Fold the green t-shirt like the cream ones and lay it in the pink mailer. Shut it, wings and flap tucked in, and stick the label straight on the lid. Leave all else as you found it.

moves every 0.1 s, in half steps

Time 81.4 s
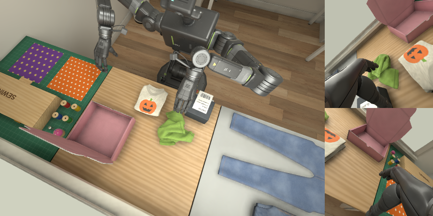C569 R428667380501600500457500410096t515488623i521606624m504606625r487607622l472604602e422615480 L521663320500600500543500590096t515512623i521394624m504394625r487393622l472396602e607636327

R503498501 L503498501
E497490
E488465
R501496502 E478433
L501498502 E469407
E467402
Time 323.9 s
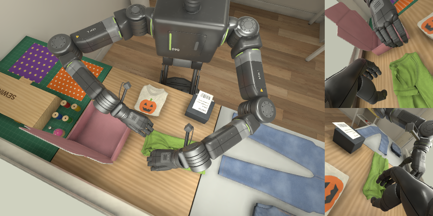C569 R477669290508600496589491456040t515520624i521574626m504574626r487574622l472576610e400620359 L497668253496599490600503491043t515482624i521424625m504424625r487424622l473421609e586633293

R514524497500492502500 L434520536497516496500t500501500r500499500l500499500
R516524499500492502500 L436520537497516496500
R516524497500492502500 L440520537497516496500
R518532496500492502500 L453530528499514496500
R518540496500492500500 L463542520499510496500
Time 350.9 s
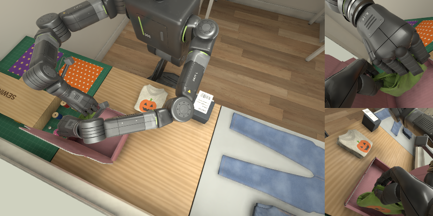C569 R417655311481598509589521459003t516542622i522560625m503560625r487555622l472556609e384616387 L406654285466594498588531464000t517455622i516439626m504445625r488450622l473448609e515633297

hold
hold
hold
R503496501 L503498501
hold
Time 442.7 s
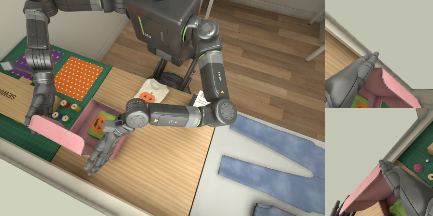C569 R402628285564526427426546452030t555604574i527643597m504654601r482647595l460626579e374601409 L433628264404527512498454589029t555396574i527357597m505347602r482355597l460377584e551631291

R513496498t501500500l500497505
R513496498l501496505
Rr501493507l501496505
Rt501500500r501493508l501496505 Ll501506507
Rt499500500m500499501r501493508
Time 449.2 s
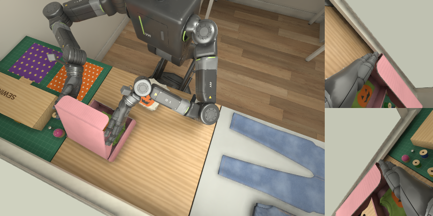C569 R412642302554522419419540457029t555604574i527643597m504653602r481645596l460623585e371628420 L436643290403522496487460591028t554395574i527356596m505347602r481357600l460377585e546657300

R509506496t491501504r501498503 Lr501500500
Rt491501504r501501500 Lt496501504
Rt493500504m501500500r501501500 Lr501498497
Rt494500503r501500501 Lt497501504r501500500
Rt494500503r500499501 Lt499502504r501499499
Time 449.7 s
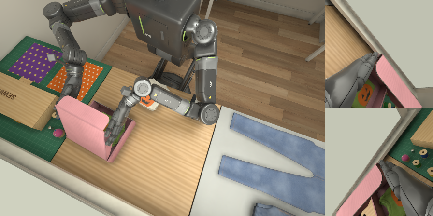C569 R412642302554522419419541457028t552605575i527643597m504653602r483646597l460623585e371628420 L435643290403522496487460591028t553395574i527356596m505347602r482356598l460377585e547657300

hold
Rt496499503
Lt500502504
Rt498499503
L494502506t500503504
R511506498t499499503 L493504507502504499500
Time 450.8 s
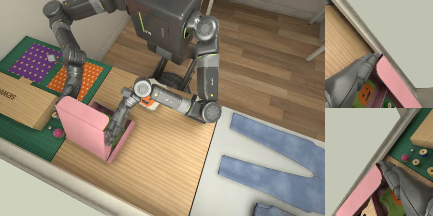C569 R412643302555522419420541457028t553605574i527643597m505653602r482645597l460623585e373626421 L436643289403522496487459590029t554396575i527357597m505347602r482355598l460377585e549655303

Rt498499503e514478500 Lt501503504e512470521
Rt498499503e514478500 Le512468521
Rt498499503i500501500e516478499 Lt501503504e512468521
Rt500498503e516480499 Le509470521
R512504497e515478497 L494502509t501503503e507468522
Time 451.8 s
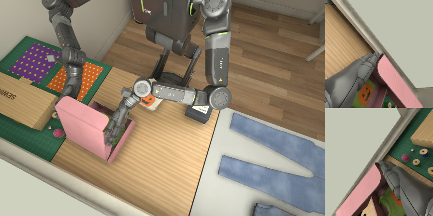C569 R412643302555522419420542457029t555604574i527643597m505653602r482645597l460623585e379615424 L436643290403522496487458590030t556397574i527357597m505347602r482355598l460377585e555639313

Re509488496 L493498507t502503504e499480510
Rt500498503 Lt499502504e497486507
R512500497 Lt499502504
Lt499502504
L494498509t499502504
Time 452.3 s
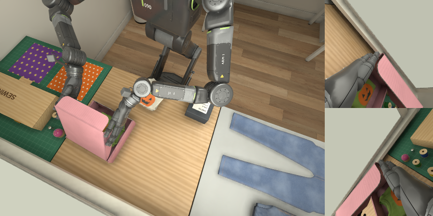C569 R412643302555522419420542457029t555604574i527643596m505653602r482645597l460623585e380613424 L435643289403522496487458590030t557396574i527357597m505347602r482355598l460377585e555637314

hold
Lt498502504
Rt500498503
hold
R513502501 L496500512t498501504
R517508508 L498506518
R519514514502496499500t499499503m499500500 L501512523502504499500e502516518
R520516516e508520512 L502516528e502522525
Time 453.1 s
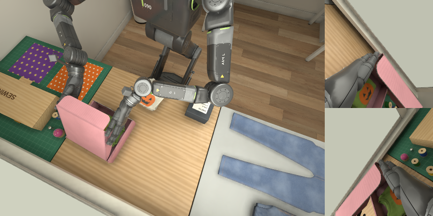C569 R413644303555522419420542457030t556604574i527643596m505653602r482645597l460623585e381614425 L436644291403522496487459590029t556396574i527357597m505347602r482355598l460377585e556638315

R520516516503496498500t499499503e509524511 L502518528503504498500t499502504e502524525
R520518516t499498503e508524512 L502518525503504498500e502524521
R521518513503496498500t500498503e507520510 L501518523t499503504e502522521
R519518514t499498504e507518510 L501518523503504498500e503520522
R519518514503496498500t498498504e507518510 L501516523t497502504e503520522
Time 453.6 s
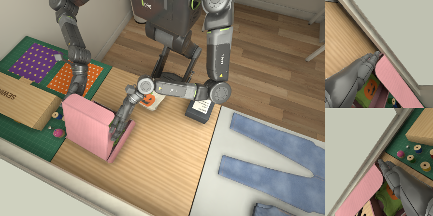C569 R415648307555523420420543458030t558603574i527643596m504653602r482645597l460623585e382620429 L438648295403523496486457589030t557397574i527357597m505347602r482355598l460377585e557643321

R519518514e507518510 L501516523504504499500e501520523
R518518512503496498500t496499504e507518507 L501514523t499502504e500520522
R517518511e509518506 L500514522503504498500e500518522
R516514509504498499500e508516504 L498512518e498516518
R515510504t495499504 L496508512502504499500e497508509
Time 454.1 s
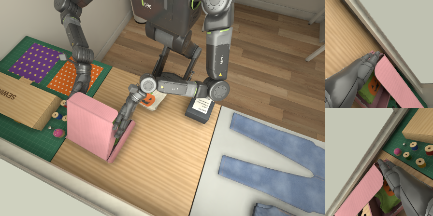C569 R417652311555524420421545459031t558603574i527643596m504653602r482645597l460623585e384624432 L440652299403524497486455588031t558397574i527357597m505347602r482355598l460377585e559648327

R512504499502496499500t494500504 Lt498501504
L493500507t497501504
Rt495500504 Lt495501504
Lt494500503
hold
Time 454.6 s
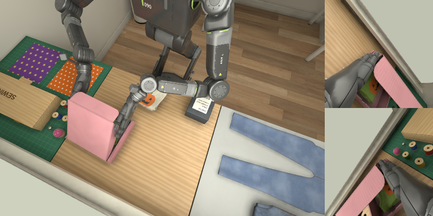C569 R417652311555524420421545459029t555604575i527643596m504653602r482645597l460623585e384624433 L440652299403524497486455588030t555396575i527357597m505347602r482355598l460377585e559648327

Rt496498504 Lt495500504
Rt495499504
R513506498503496498500t498498504 L494502509503504498500t497501503
R516508506508496497500 L498508516507504496500
R518512512512496497500t501498503e500498500 L502512521510504493500
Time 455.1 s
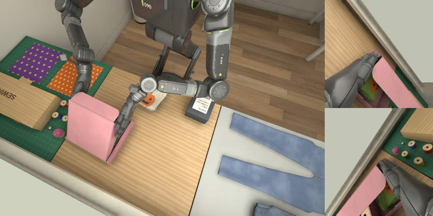C569 R417653312555524420421547460029t553605575i527643596m504653602r482645597l460623585e384624433 L441653300403525498486454588028t551395575i527357597m505347602r482355598l460377585e559648327

R520512516512496497500t501498503e501502502 L506512523511502491500t501502502
R520514516513496498500t501498503e503504501 L506512523508502490500
R517518515512498504500e499500496 L504516521504502488500
R515520512513498508500t500498503e500498493 L502518518500502486500
R514522510512498511500t501498503 L501520516499502484500t499501502
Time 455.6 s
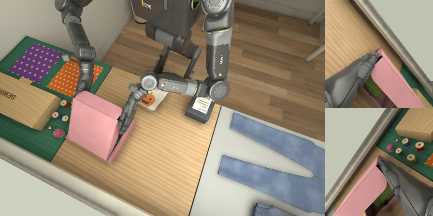C569 R419657316555533423421550464030t556604575i527643596m504653602r482645597l460623585e384624434 L443657303406533499482450585029t553396575i527357597m505347602r482355598l460377585e559648327

R514522510513496513500t500498503 L501518516498504482500
R516524509512496514500t499499503 L501522516496504483500
R516524509509496513500t499499502 L498522516493502483500t498500501
R517526508507498514500t498499503 L498524516492502484500
R516522506508498512500t497498504 L497520514494502487500t498500501
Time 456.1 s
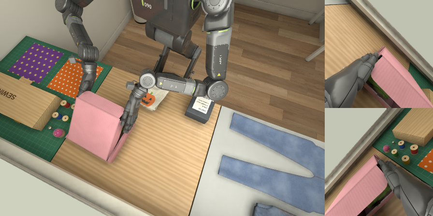C569 R419663319551544426416544468030t557604574i527643596m504653602r482645597l460623585e384625433 L445663305410544497476456587028t551395575i527357597m505347602r482355598l460377585e558649328

Rt500498503
Rt499498503
R514502496t501498502 Lt499500501
L491502508
Rt500499502
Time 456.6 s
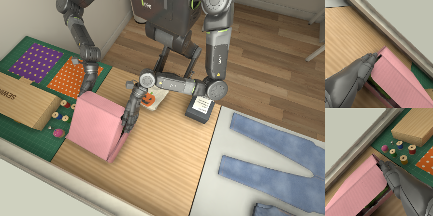C569 R419665320550546427415542469029t553604575i527643596m504653602r482645597l460623585e385625433 L445664306411546497475458587028t550394575i527357597m505347602r482355598l460377585e558649328

R514500496t502498502 L493504507499502496500t501501500
R516508499502496506500 L495512511497504495500t502501500
R516518502501496509500 L496518512497504495500
R518524505501496509500t502499501 L497524514496504493500t501501501e495502503
R518522505503496508500t501499501 L496524515496502493500e492504503
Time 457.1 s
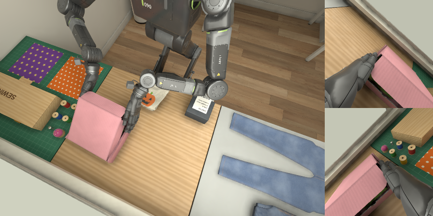C569 R419667321549548427414540468029t554604575i527643596m504653602r482645597l460623585e386627434 L446667307412548497475460588028t550394574i527357597m505347602r482355598l460377585e558649329

R519522504502496506500t502499501 L496524515494502494500
R517524503502498506500t503498501 L496522515t500501502
R518524502502498506500 L496522515
R516522502502498506500t503497502 L496520512495502496500
R511514502 L498514508
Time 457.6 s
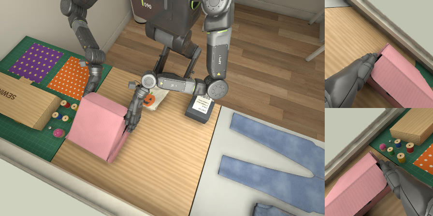C569 R420673322548549427413537468029t554605574i527643596m504653602r482645597l460623585e387629436 L447672308413549495474463589028t549394575i527357597m505347602r482355598l460377585e560651330

R504504502t502498502 L502506503498502497500t501501501
R499498503t504497502 L506500501
R493496504t505497502e491486501 L511498498
R487488506500498500500 L517490493500500500500
R481480511t505498500 L521482488501500502500t503500499
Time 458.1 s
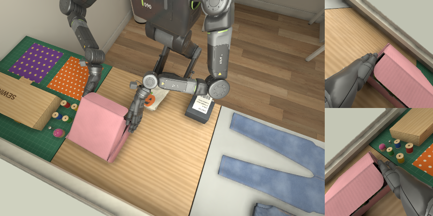C569 R419672323548549428413537467032t559601576i527643596m504653602r482645597l460623585e386627437 L449673308413550496475464590028t550395576i527357597m505347602r482355598l460377585e562650330

R477478513498500497500t497502499 L524476489502500503500t505500499
R481478511498500497500 L521478491502500503500t505501499e524484486
R489486505t496503499 L514486493
L505494497
Lt499499500
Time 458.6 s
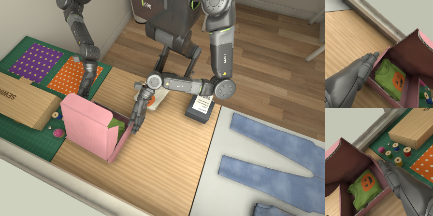C569 R415669325549547427414538466030t557603575i527643596m504653602r482645597l460623585e384624440 L453669306412548496476462589030t556396574i527357597m505347602r482355598l460377585e566647328

Rt501500500
R501498502t500500499 Lt501500500
Rt501500500
Rt499500500 Lt499500500
Lt501500500
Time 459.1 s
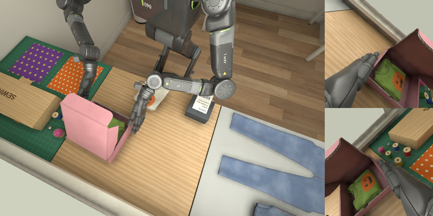C569 R415669325549547427414538466030t558603574i527643596m504653602r482645597l460623585e384624440 L453669306412548496475462589029t555396574i527357597m505347602r482355598l460377585e566647328

Lt499500500
Rt498501500
Rt498501500 L502498499
hold
Lt501500500
R502496511502494506500 L507488496501510497500
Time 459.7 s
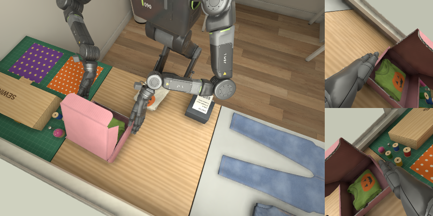C569 R415669325549548427414538466029t555604574i527643596m504653602r482645597l460623585e384624440 L453669306412548496475462589029t555396574i527357597m505347602r482355598l460377585e566647328

R503492527504484514500 L517474489499524491500
R503488541509478521500 L522462483499534488500
R505488544510474522500 L525460483500538486500
R504488543510474522500 L525460483500538486500
R504488543507474522500 L525460483498538487500
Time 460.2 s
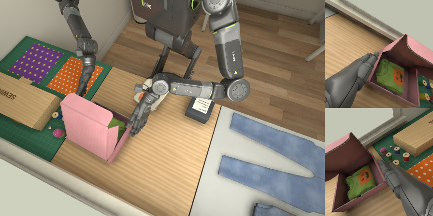C569 R416667334553559439416528454029t555604574i527643596m504653602r482645597l460623585e380617445 L458662303419556518495464593029t556396574i527357597m505347602r482355598l460377585e574635318

R504486543507476522500 L523460484498536487500
R507488543509474521500 L523460484500536486500e522428461
R506488542509474521500 L524460486499536484500
R504488543510474522500 L525460483499538484500
R508488541510476522500e492464517 L516460477500538486500
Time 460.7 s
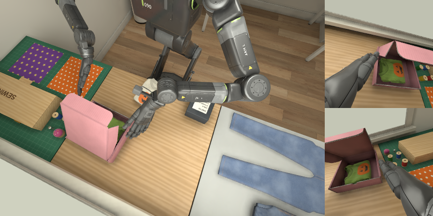C569 R417665345552572455423517438029t555604574i527643596m504653602r482645597l460623585e378608452 L464653300436566539519464591029t556396574i527357597m505347602r482355598l460377585e579619310

R511488538510476522500e493466514 L508458468500538486500
R515488533507476522500 L501456461500536486500
R515490533509474521500 L498456461500536486500
R516490535509474521500 L498454461498538487500
R516488535509474521500 L498454461497538485500
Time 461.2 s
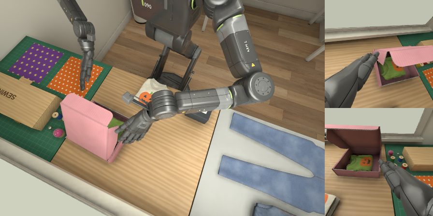C569 R420663354546584471436509424029t555604574i527643596m504653602r482645597l460623585e377602455 L466643292459572556542460582029t556396574i527357597m505347602r482355598l460377585e573610304

R519488536507474522500 L499454460497538485500
R518488534507476522500 L498456461499536484500
R516488535510476522500 L498456461500536486500
R516488535510476522500 L497456463498536487500
R520488523510474522500 L487468477499534488500
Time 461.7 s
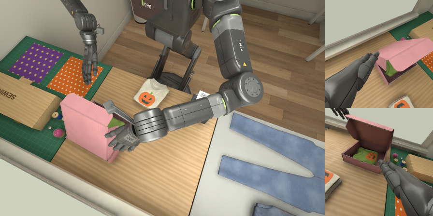C569 R423661363535592484450505414029t555604574i527643596m504653602r482645597l460623585e377598457 L466634283484575564558455568029t556396574i527357597m505347602r482355598l460377585e558603299

R524490508510474522500 L471482496498530489500
R527492494508472523500 L457496507498524489500
R528492491508474523500e491498443 L452500510498522489500
R529492493508474523500 L452502510499522491500
R529492493510474522500 L451500513499524491500
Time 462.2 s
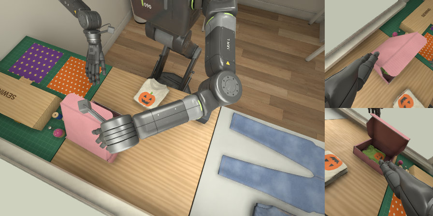C569 R428659364517599499471504404029t555604574i527643596m504653602r482645597l460623585e375598446 L457631283508576564568449552029t556396574i527357597m505347602r482355598l460377585e540598298

R529492493510472522500 L454500514499522491500
R531492492508474523500 L454498514499522491500
R534494487507482517500 L452504522498516494500
R541496478 L449510536
R544496468501498502500 L447514547498504501500
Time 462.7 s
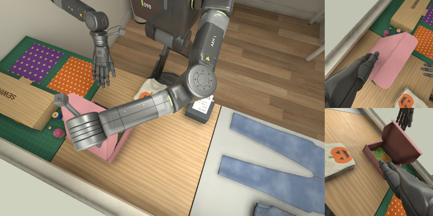C569 R435659361501600507488507401029t555604574i527643596m504653602r482645597l460623585e375599431 L445632287522576562572445542029t556396574i527357597m505347602r482355598l460377585e522595301

R544496466 L449514550e466506513
R534498475 L462510537e473500511
L482504519
R506498498
hold
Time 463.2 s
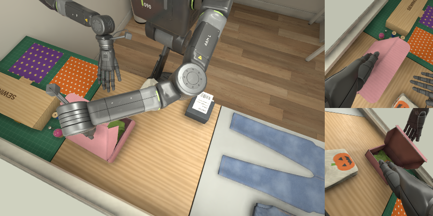C569 R441658356501600507488507401029t555604574i527643596m504653602r482645597l460623585e378601421 L437635294522576561573445541029t556396574i527357597m505347602r482355598l460377585e517596303

hold
hold
hold
R500500500
hold
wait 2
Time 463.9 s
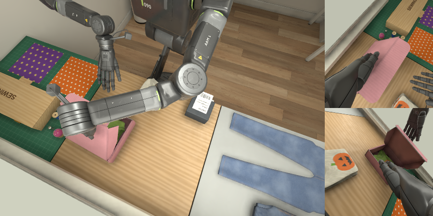C569 R441659356501600507488507401029t555604574i527643596m504653602r482645597l460623585e378601421 L438635294522576561573445541029t556396574i527357597m505347602r482355598l460377585e517596303

L508504509
L514510517498502501500
L517514522497504502500
L517514522497504502500
L516516521498504504500
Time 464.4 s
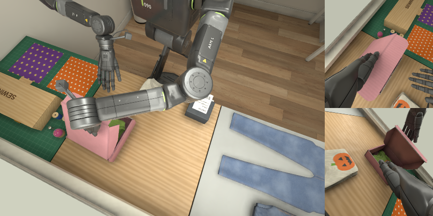C569 R441659356501600507488507401029t555604574i527643596m504653602r482645597l460623585e378601421 L440637297522577559574447541030t556396574i527356596m505346601r482355598l460377585e522599302

L516520521498506504500
L516522521496506505500m500501502
L519524521497506502500
R507498496 L518524519497506502500i499501501
R512500489 L518526519497506502500i499501502
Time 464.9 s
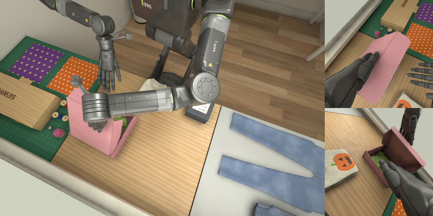C569 R442659355501600507488507401029t555604574i527643596m504653602r482645597l460623585e378601420 L444643302521581555579453539031t556396574i527355595m505345600r482355598l460377585e528603301

R516502487 L518532519497506502500m499502502
R514502486 L518532519497506502500i499502503m499502502
R510502486 L517532518497508502500m499502502
R503504483e505498482 L515532519497508502500i499503503m499503503
R499504484 L516532516497506502500m499503503
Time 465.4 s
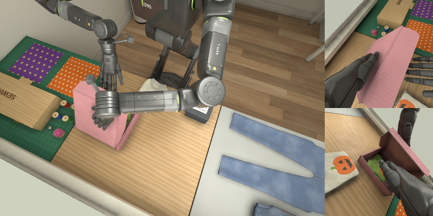C569 R444660351501600507488507401029t555604574i527643596m504653602r482645597l460623585e379602415 L447650306520584550583458537030t556396574i527356596m504347602r482355598l460377585e534608301

R499504484 L514532517496506501500e514510500
L511522509m500502502
L506510506m500502502
Li500502502
Lm500500501
hold
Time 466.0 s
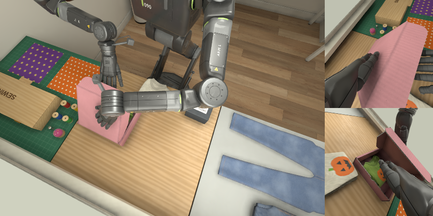C569 R444660350501600507488507401029t555604574i527643596m504653602r482645597l460623585e380602414 L448654307521585548584459536029t556396574i526357597m504348603r482355598l460377585e537610301

Li500502503
Lm500500501
R502502506 Lm500501501
R507520529500494500500 Li500502502m500503502
R512538557500486500500 Li500501501m500500499
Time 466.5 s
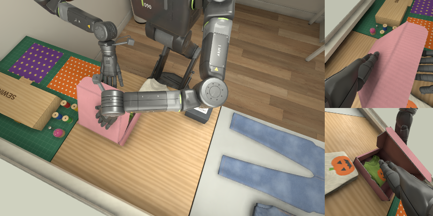C569 R444662351501600507489507401029t555604574i527643596m504653602r482645597l460623585e380603415 L448654307520585548584459537028t556396574i527357598m504349605r482355598l460377585e537610301

R515550577500480500500 Li500501501
R515552577500480500500 Lm500498496
R515552552500486500500e500526536 Lm500498496
R514550524e507526510 Lm500498496
R515548504e511530495 Li500501500m500498495
